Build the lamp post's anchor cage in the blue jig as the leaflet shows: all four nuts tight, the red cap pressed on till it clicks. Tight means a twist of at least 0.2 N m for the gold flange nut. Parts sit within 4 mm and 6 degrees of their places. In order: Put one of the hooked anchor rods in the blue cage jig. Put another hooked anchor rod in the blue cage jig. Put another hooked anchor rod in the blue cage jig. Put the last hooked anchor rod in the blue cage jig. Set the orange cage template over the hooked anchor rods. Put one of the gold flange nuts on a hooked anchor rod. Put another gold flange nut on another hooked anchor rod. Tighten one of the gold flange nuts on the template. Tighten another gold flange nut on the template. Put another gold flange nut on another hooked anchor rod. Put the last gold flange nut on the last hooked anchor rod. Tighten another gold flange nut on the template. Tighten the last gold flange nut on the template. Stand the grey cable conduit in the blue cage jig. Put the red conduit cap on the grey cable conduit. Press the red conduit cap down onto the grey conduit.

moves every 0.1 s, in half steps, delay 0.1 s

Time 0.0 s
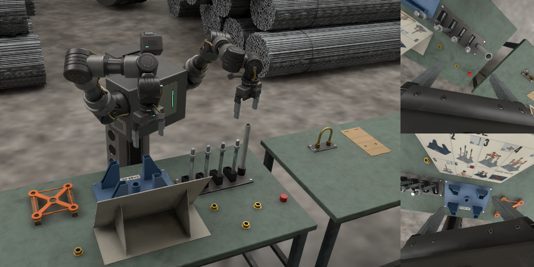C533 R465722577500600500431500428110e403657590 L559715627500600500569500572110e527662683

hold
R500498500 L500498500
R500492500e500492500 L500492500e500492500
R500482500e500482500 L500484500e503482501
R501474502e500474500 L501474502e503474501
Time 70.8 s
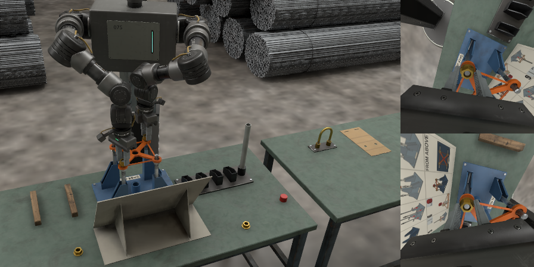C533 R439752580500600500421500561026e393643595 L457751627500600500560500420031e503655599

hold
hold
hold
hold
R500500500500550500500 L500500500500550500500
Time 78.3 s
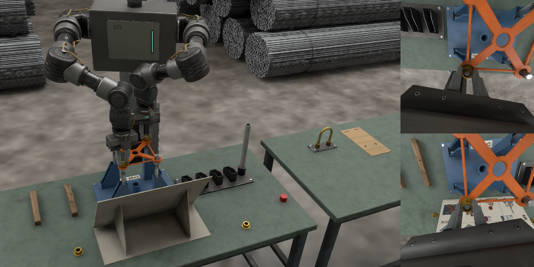C533 R439752580500600499589500545023e385658593 L457752627500600500401500487023e501652599

R501498502500618500500e504498499 L501502502500620500500
R501498502500616500500e502496499 L501502502501620502500
R501498502500616500500e502498499 L501502502501618502500
R501498502502618499500e498498501 L501502502500618500500
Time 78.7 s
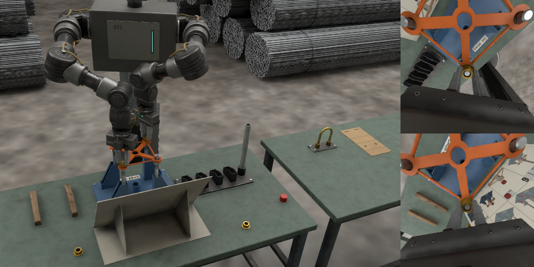C533 R439752580500600499591500459023e385658593 L457752627500600500428500570023e500651599

R501498502502616499500e498496501 L501502502500618500500
R501498502502616499500e500498500 L500502500501618502500
R501498502501618502500e501502502 L501502502501620502500
R501498502502616499500e503500497 L500502500500618500500
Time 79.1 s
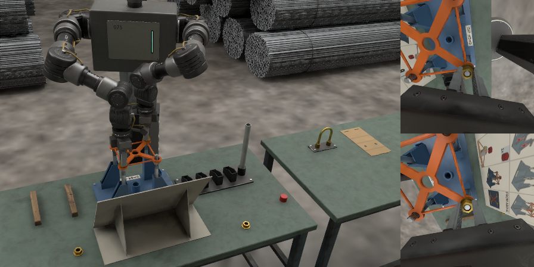C533 R439752580500600499527499404023e385658593 L457752627500600500508500600023e499650599

R501498502502616499500e498498501 L500502500500618500500
R501498502502616499500e504496499 L500502500500616500500
R501498502502616499500 L501502502500618500500
R501498502502616499500e494516500 L501502502500620500500e492492501
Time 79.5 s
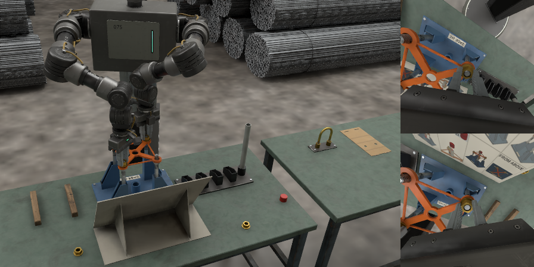C533 R439752580500600499443499418023e386658593 L457752627500600500583500556023e498648599

R501498502502608499511 L500502500500610500511
R501498502502566499500 L500502500500568500500
R500498500500524500500
L500498500500504500500
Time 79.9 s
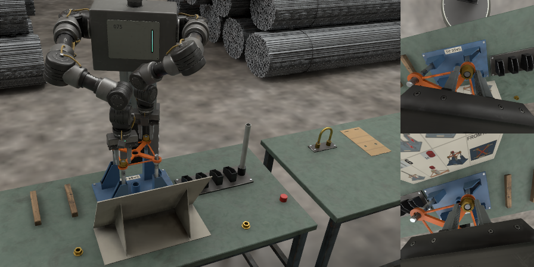C533 R439752580500600500406500466034e385661593 L457752627500600500600500496034e497647599

R500500500500492500500 L500498500500492500500
R501500502502450499500e506472500 L500500500500452500500
R500500500502408499500e513456500 L500500500500408500500
R500500500500388500500 L500500500500388500500
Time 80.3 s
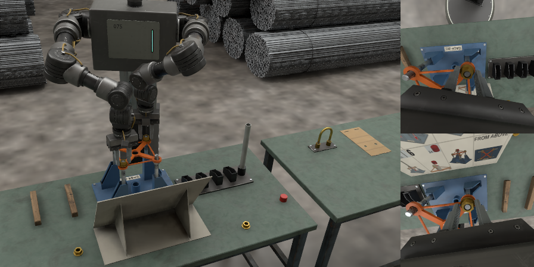C533 R439752580500600500417500445034e385659593 L457752627500600500598499519034e497647599

R501500502500384500500 L501500502500384500500e504506501
R500498500500386500500 L501498502498384501500
R498500501500384500500 L500498500500382500500
R498498501499384498500 L500498500500384500500e502502499
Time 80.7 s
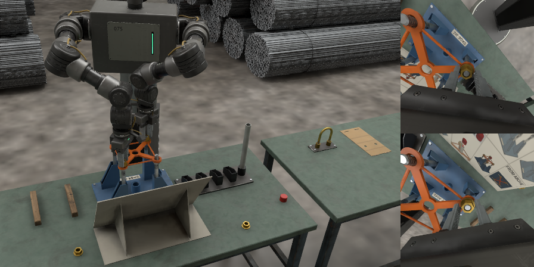C533 R439752580500600500489500401034e388653593 L457752627500600500547500588034e499649599

R500500500500384500500 L500502500500386500500
R500500500500386500500 L499502503500386500500
R501500502500384500500 L500500500500384500500
R500498500500386500500e510482503 L502498499500386500500e501504502
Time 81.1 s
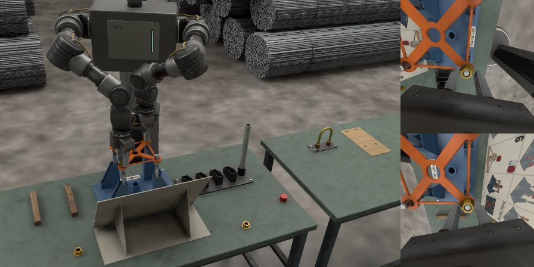C533 R439752581500600500569500428034e391647594 L457752627500600500463500593034e500650599

R498500501500386500500e503492501 L500500500500386500500
R500500500499384498500e500500500 L498500501500384500500
R500500500499384498500e493502498 L498500501499382498500
R500500500500384500500e500500500 L500500500499384498500
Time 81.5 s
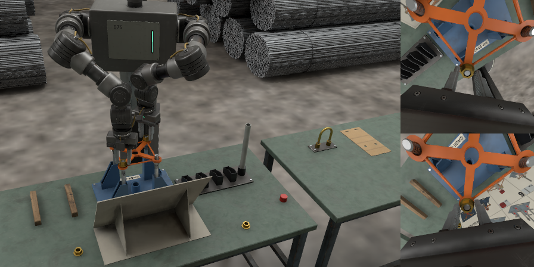C533 R439752581500600500600500506034e392644595 L457752627500600500405500532034e501651599

R500500500500384500500e503498501 L500500500500386500500
R500498500500384500500e500500500 L500500500500384500500
R500498500500386500500e500500500 L500500500500384500500
R500500500500384500500e500500500 L500500500500382500500
